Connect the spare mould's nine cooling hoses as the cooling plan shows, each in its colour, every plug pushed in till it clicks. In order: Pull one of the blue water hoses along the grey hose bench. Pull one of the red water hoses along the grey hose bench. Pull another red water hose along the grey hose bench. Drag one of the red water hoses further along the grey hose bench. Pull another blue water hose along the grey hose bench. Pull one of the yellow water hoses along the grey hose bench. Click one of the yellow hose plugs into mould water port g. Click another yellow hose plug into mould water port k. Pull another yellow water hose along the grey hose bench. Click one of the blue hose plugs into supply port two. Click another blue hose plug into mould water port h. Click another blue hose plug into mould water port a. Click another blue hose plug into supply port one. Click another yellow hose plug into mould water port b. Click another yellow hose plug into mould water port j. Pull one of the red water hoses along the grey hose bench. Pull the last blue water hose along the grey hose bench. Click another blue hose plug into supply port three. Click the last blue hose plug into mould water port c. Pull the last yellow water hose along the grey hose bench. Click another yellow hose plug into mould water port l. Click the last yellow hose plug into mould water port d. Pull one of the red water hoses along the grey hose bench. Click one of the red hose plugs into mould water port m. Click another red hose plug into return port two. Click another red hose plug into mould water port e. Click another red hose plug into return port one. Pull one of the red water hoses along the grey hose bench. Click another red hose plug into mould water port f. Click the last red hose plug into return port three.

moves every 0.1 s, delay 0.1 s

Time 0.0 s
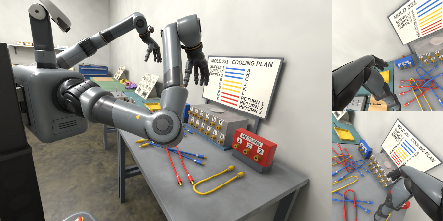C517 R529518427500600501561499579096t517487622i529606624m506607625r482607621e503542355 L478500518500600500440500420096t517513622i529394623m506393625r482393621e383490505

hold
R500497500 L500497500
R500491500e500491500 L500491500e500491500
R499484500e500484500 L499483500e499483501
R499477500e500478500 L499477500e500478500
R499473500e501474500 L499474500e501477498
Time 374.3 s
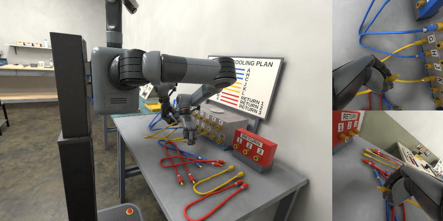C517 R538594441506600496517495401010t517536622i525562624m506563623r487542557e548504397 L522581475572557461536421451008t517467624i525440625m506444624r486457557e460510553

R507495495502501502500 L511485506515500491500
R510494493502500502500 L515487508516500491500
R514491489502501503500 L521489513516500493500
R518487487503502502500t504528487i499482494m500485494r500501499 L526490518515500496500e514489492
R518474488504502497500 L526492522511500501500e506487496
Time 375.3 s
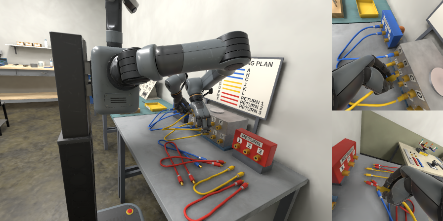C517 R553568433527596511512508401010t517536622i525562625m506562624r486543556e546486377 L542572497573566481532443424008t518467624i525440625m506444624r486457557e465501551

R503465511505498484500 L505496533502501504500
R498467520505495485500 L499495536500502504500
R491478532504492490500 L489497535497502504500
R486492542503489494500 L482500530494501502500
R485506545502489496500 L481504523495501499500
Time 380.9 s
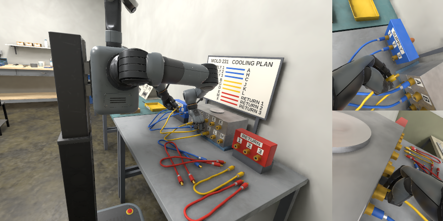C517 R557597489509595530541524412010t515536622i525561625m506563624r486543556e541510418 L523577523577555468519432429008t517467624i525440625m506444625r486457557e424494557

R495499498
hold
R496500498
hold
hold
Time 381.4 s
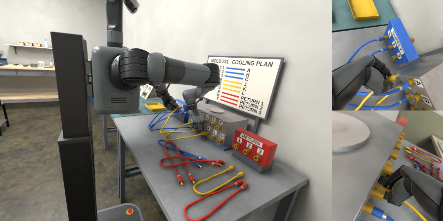C517 R556597489509595530542524412010t516536622i525561625m506563624r486543556e541510418 L524577523577555468519432429008t517467624i525440625m506444625r486457557e424494557

R498500499t503523491i499487495m500489495
R500499500t501508498i500496499m500496499
Rt500499500i500501500m500501500
R500499500t500499500m500501500
R499495500499500500500t500499500i500502500m500502500
R497490499497499501500t500499500i500502500m500502500 Lt505464483i498520492m500516491
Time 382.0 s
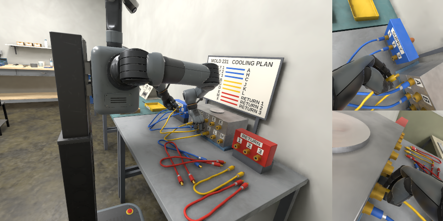C517 R556597489508595530542524412014t516533623i525563625m506564625r486543556e541510418 L523577523577555468519432429008t517467624i525440625m506444625r486457557e424494557

R491485496495498501500t500494500i501506500m500505500r500499502
R484484493493497501500t500488501i501510500m500510500r500499505
R478488490492496501500t501488501i501510500r500499505
R475493489492496501500m500505500r500499505
R479495491494497501500t501495500r500499505
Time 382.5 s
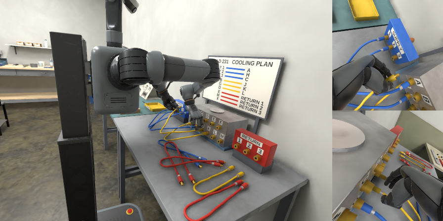C517 R549590484506598519546514413035t517522624i526574625m506574625r487542561e541505419 L523577523577555468519432429008t517466624i525440625m506444625r486457557e424494557

R486497494496499501500t500498500r500499505
R494499497
hold
hold
R500493499t500498500i500501500m500502500 L500497500
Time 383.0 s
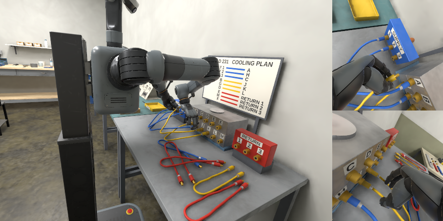C517 R544589482505599514548510413039t517519624i526575625m506575625r487541566e541504419 L523577523577555468519432429008t517466624i525440625m506444625r486457557e424494557

R499484498t500496500i500504500m500504500 L500494499
R500472493501499501500t500496500 L501489497502500500500
R501464486502499501500 L503486495504500500500
R502463475504500503500 L507485490508501501500
R502466466506500505500 L509487486511500503500e528500501
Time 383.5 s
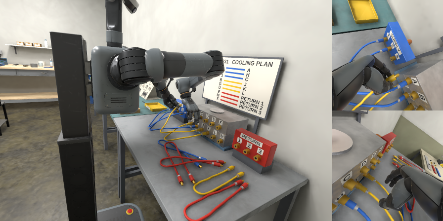C517 R544575478504598517549513414047t517515624i526579625m506579625r487541566e544495409 L524572522577557470519436426008t517466624i525440625m506444625r486457557e426493557

R504474458508499506500 L510490483513499506500
R504482452510498507500 L510493480513499508500
R503488450511498507500 L509496479512498509500
R503491449511499508500 L506497479511498510500
R503493449512499509500 L505499480510497511500
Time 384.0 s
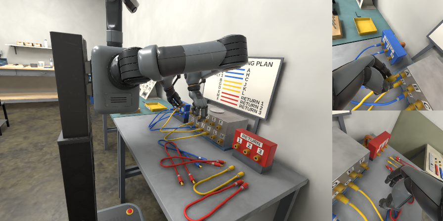C517 R546564454491594534548534419047t517515624i526579625m506579625r487541566e545488370 L530569513567572486528457414008t517466624i525440625m506444625r486457557e451496555

R503494449512498509500 L505501481509497511500
R504495449513498509500 L504503482508498512500
R504495448513499509500 L503504483507498513500
R503494448514499509500 L503506484505498514500
R503494449514498510500 L503508486504498514500
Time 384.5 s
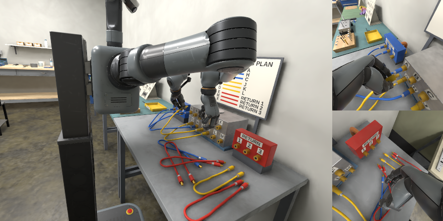C517 R549560426474580554542560432047t517515624i526579625m506579625r487541566e522487332 L532570503548587500540478411008t517466624i525440625m506444625r486457557e472500546

R504493450514498510500 L503510489502499513500e524501480
R504491451514498510500 L503513492501500513500e519498483
R503489453514498509500 L505514496499500512500e514502487
R503488458512498508500 L505515499497500510500e508507493
R502490470509498506500e482498495 L504513501497500507500e503507495
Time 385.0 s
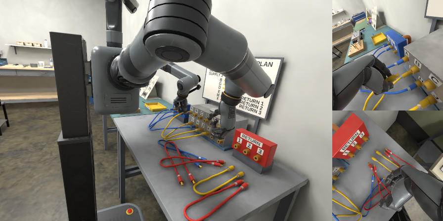C517 R552555400459557571530582451047t517515624i526579625m506579625r487541566e498483320 L534577499526597502545490411008t517466624i525440625m506444625r486457557e482502539

R501493482505498504500 L503509501498500504500
R501497492502499502500 Lt504470488i499517494m500514493
Lt503473490i499515495m500512494
R499500500
Li499516494m500513493
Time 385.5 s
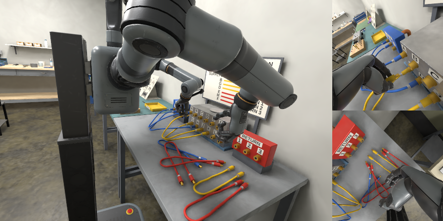C517 R553552393455550574526587458047t517515624i526579625m506579625r487541566e496483319 L534581499520598499546490412009t516467624i525440625m506443625r486457557e483503538

hold
hold
L502500502498500503500
L505500504497499506500
L510500507495497509500
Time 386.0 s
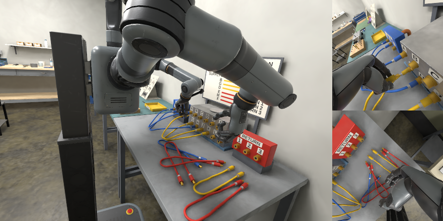C517 R553552393455550574526587457047t517515624i526579625m506579625r487541566e495483319 L535581499518598498546489412009t516467624i525440625m506443625r486457557e483504538

L512500508494496511500t504471488i499517494m500514493
L512500508495497510500
L510500507496498507500t504468486i498518493m500515492e505497494
L508500505t505465484i498520492m500517491e504493495
L506499503t505464483i498521491m500518490e504495496
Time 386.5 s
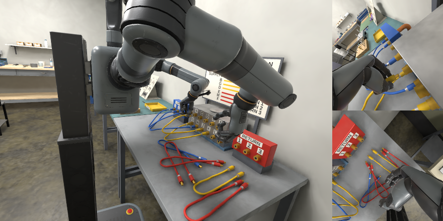C517 R553552393455550574526587457047t517515624i526579625m506579625r487541566e495484319 L540581503502599489553489416008t516466624i525440626m506443625r486457557e486503535

Re501499500 L505499503500500500500e503498497
L505500503
L505501502
L504499501
L502499501
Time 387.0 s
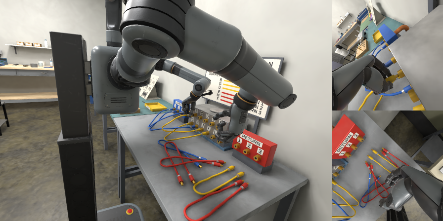C517 R553552393455550574526587457047t517515624i526579625m506579625r487541566e495483319 L543581505502599489553489416008t516466624i525440625m506443625r486457557e487503534

hold
hold
hold
L501500500500498501500
L502500499500496501500
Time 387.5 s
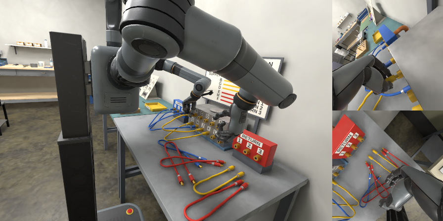C517 R553552393455550574526587457047t517515624i526579625m506579625r487541566e496483319 L543581505502599489553489416008t515466624i525440625m506443625r486457557e487503534

L502500500500495500500
L503500501500495500500
L505500502499497499500
L507500503498499499500
L509500504498500499500
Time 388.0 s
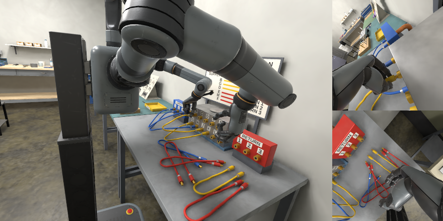C517 R552552393455550574526587458047t517515624i526579625m506579625r487541566e496483319 L544581504503599488559489420008t515466624i525440625m506443625r486457557e488504533

L511500505498500498500
L512500505498500498500
L513501505498500498500
L514501505498500497500
L514501505498500497500
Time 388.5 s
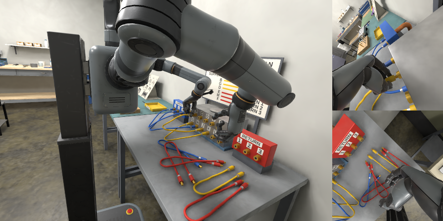C517 R551551393455550574527587458047t517515624i526579625m506579625r487541566e496483319 L544580505503599484559485421008t514465623i525440625m506442626r486457557e487504534

L514502506498500497500
L514502507498500497500
L514502508498500496500
L513502509498500496500
L514502510
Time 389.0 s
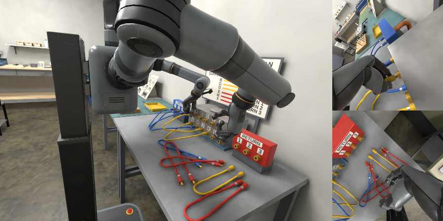C517 R551551392455550574527587458047t517515624i526579625m506579625r487541566e495483319 L544580505506598480559481422008t513465623i525440625m506442626r486457557e485505536

L515502509498500497500
L515502507498500497500
L512502503498501498500
L507499502
L503498501
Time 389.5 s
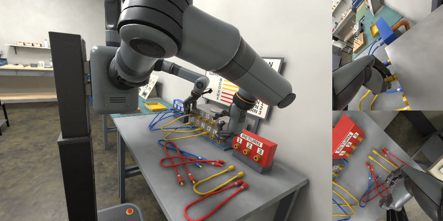C517 R552551393455550574526587457047t517515624i526579625m506579625r487541566e496483319 L546581506508597477558477422007t512464623i525440625m506440627r486457557e484505538

L502499501
L501499500
hold
L501499501
hold
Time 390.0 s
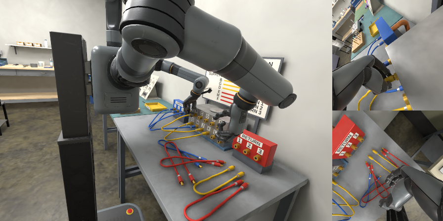C517 R553552393455550574526587457047t517515624i526579625m506579625r487541566e495483319 L545581506510597477558476422007t513464623i525440625m506441627r486457557e483504538

hold
R501500501 L499499500
L498499499
R500500500
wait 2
L499499500t507470487i499518493m500517491
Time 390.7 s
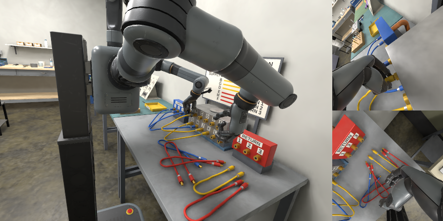C517 R553552393455550574526587457047t517515624i526579625m506579625r487541566e496483319 L545581506510597477558476422007t513465623i525440625m506441626r486457557e483504539

L500499500t505488495i500505497m500505495r500501504
Lt504509500i501489500m500490498r500503507
L500498500t503517501i501486500m500485499r500501506
L498492500502501501500t503518501i501485500m500485499r500500506
L494486498504504501500t501512500i501492499r500500504
L484483491507506501500t500504500i500498500m500497500
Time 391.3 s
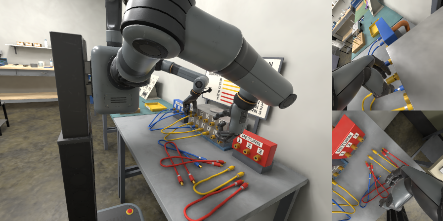C517 R553552393455550574526587457047t517515624i526579625m506579625r487541566e496483319 L545579506509597479557478421038t517480624i526426625m506426625r487459565e483502538

L474484485509508501500t500499500
L475489485508507501500t500499500i500501500m500501500
L481493489505505501500e501488497
L490497495503503501500e501489497
hold
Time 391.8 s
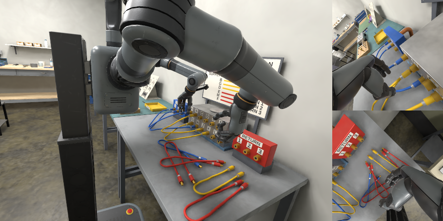C517 R553552393455550574526587457047t517515624i526579625m506579625r487541566e496484319 L534572499505599491547489412040t517481623i526426625m506425625r487460566e483496537

hold
hold
L506503502t500498500i500502500m500503500
L513507506t500497500i500501500m500502500
L519510509499500500500t501486497i500506499m500506498r500500498
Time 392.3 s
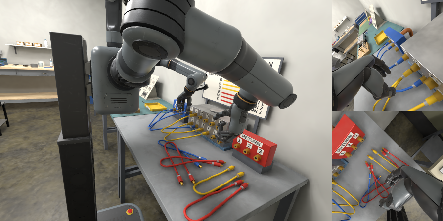C517 R553552393455550574526587457047t517515624i526579625m506579625r487541566e496484319 L536573500505599491547490412038t517481623i526426624m506426625r487460566e484497536

L521512511t500497500i500503500m500503500r500500501
L517512509t501491498i500505499m500506499r500500499
L511511506t499504501i500499500m500500501r500500501
L507510503i500499501
L505509502i500498501
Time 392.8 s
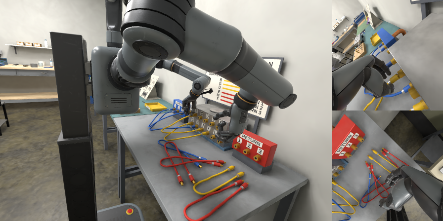C517 R553552393455550574526587457047t517515624i526579625m506579625r487541566e496484319 L544580505504599490547489412026t517473622i526430624m506431624r487460566e487501534

L503505502
hold
hold
hold
hold
L500500500t500498500i500503500m500502500
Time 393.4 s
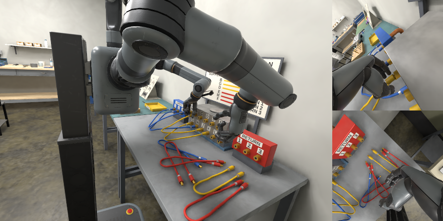C517 R553552393455550574526587457047t517515624i526579625m506579625r487541566e496484319 L545581506505599490547489412030t517476623i526429625m506430624r487460566e487501534

Lt500496500i500505500m500505500
L500501500i500505500
Lt500496500i500505500m500505500
L500500500i500505500m500505500
Lt500497500i499505500m500505500
